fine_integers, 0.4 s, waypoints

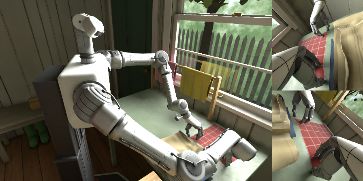R 740 -168 816, 0 0 -100, 42 91 1, 32, tips 15 28 133, 25 76 135, 6 77 135, -11 77 131. L 641 41 816, 0 -1 -100, -84 54 -1, 35, tips 14 -25 134, 25 -77 136, 6 -77 135, -11 -77 132. Base. Camera 189 -732 1598, 9 88 -46, 99 -12 -2
73954,-16780,81566,6811,30643,78,3190,1497,2824,13333,2479,7582,13503,650,7688,13500,-1142,7702,13145,64142,4076,81632,14996,-27590,113,3542,1438,-2530,13444,2469,-7729,13573,639,-7655,13530,-1122,-7693,13167,0,0,0

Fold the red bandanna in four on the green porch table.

73947,-16932,81233,6819,30659,21,0,1750,5541,12512,2374,6110,13185,648,6898,13271,-1141,7147,13146,64097,4154,81341,14985,-27585,6,2918,1535,-2872,13351,2489,-7259,13523,637,-7255,13498,-1121,-7358,13169,9,-2,-5
